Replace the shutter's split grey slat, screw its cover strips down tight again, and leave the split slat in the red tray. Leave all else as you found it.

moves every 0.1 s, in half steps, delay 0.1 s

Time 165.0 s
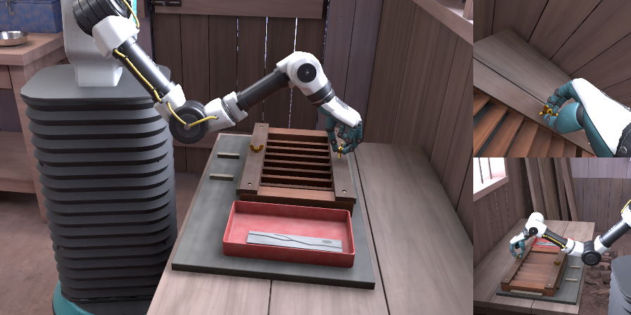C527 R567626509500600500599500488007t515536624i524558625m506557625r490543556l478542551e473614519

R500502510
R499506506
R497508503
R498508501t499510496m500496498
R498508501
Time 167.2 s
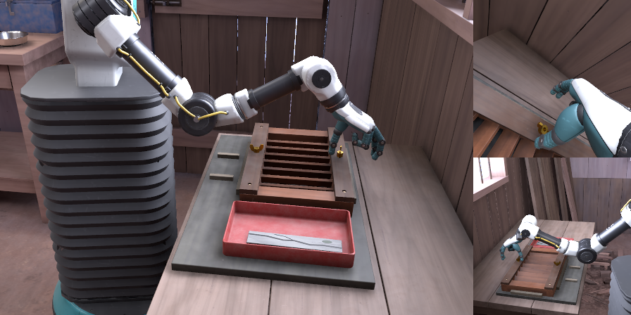C527 R576630509500600500599500488089t515494624i524598625m506598625r490540564l478540558e478610522

Rr500500502
hold
R501496504
R506498508499500498500
R510498511
R511498515
R517496516
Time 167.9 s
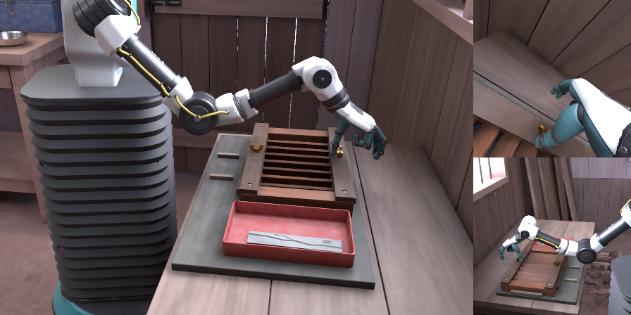C527 R577630510501600499599499488089t515495625i524598625m506598625r490540566l479540559e479610523

R522496513
R524496504
R524494493
R521496482t500504501
R514496475t499505501
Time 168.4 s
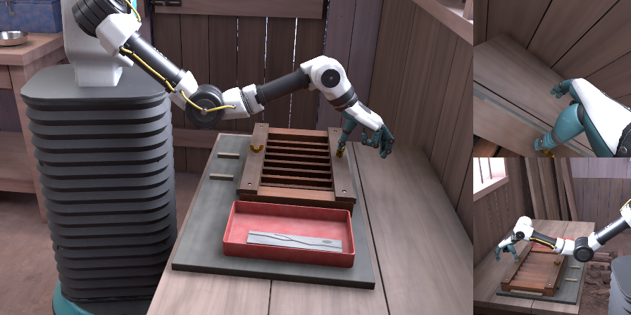C527 R583630512501600500599499488092t517492624i524598625m506598625r490540566l479540559e484605525

R503496472500500500500t498506501
R490496471t495506500
R479496476
R471498483t493501500
R468496497
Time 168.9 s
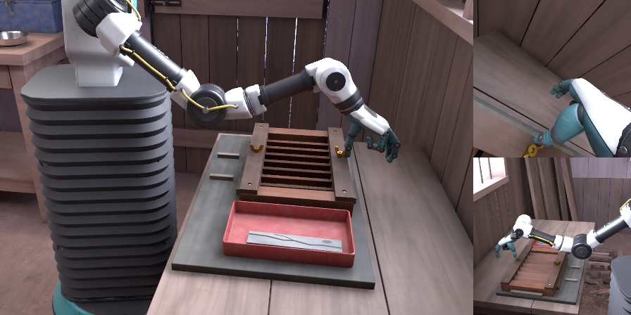C527 R583630506501600500599499487084t518500625i524598625m506598625r490540566l479540559e484605521

R468496507t495496499
R473496518t497494499
R481496526t499492498
R491498531t501492499
R503496531t503493499
